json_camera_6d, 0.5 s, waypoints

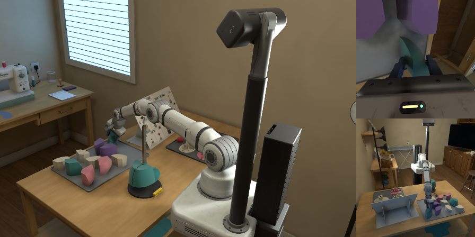R -400 115 1890, -37 63 68, -77 -62 15, 51. Base. Camera 977, 4 -91 -42
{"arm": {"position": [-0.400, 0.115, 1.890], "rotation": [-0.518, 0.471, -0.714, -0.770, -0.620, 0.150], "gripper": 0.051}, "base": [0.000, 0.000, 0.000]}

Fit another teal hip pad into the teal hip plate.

{"arm": {"position": [-0.399, 0.100, 1.882], "rotation": [-0.522, 0.465, -0.715, -0.767, -0.623, 0.155], "gripper": 0.045}, "base": [0.000, 0.000, 0.000]}
